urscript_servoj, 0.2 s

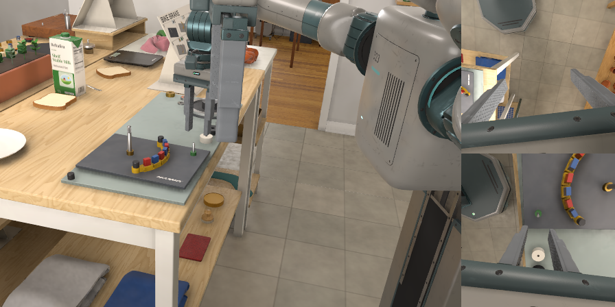R joints 98 61 -100 130 -90 85 7, 464 -296 86, 1 0 -100, 88 -47 1, 42. L joints 132 48 -100 116 124 -97 68, 459 243 353, 0 0 -100, 0 100 0, 128. Torso joints 713. Base. Camera 514 784 565, -12 -88 -45, -99 9 7
servoj([1.7020, 1.0633, -1.7395, 2.2699, -1.5664, 1.4797, 0.1179]) # right
rq_move(172) # right
servoj([2.3056, 0.8448, -1.7463, 2.0264, 2.1694, -1.7016, 1.1799]) # left
rq_move(0) # left
set_torso([0.713])
set_base([0.000, 0.000, 0.0000])

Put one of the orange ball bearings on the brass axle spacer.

servoj([1.7433, 1.2384, -1.7622, 2.2965, -1.5518, 1.5057, -0.0312]) # right
servoj([2.3079, 0.8430, -1.7452, 2.0220, 2.1717, -1.7050, 1.1784]) # left
set_torso([0.711])
set_base([0.000, 0.000, 0.0004])
